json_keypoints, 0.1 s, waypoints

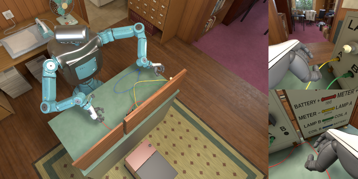R 594 -144 130, 31 67 -68, 80 -57 -19, 14, tips 17 26 107, 17 68 108, 6 43 74. L 625 442 160, 70 6 -71, 7 -100 -1, 14, tips 17 -26 107, 17 -68 108, 6 -43 75. Base. Camera 1059 -329 1294, -36 37 -86, 67 74 4
{"right": {"points": [557.0, -223.3, 211.9, 580.2, -133.8, 133.5, 607.8, -153.3, 127.0], "thumb": [17.4, 26.3, 106.7], "index": [17.3, 68.1, 107.5], "middle": [5.9, 43.5, 74.5]}, "left": {"points": [541.0, 434.7, 245.2, 626.2, 424.4, 159.6, 623.6, 458.8, 159.9], "thumb": [17.2, -26.2, 106.7], "index": [17.3, -68.0, 108.1], "middle": [6.3, -43.4, 74.5]}, "base": [0.0, 0.0, 0.000]}

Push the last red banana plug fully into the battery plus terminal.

{"right": {"points": [559.6, -227.9, 207.6, 574.5, -136.3, 129.6, 604.2, -153.0, 123.4], "index": [17.3, 68.9, 107.9], "middle": [5.9, 43.5, 74.4]}, "left": {"points": [541.8, 434.7, 244.9, 627.0, 424.4, 159.2, 624.4, 459.2, 159.5], "thumb": [17.2, -25.8, 106.7], "index": [17.3, -67.8, 108.0], "middle": [6.3, -43.7, 74.0]}, "base": [0.0, 0.3, 0.000]}
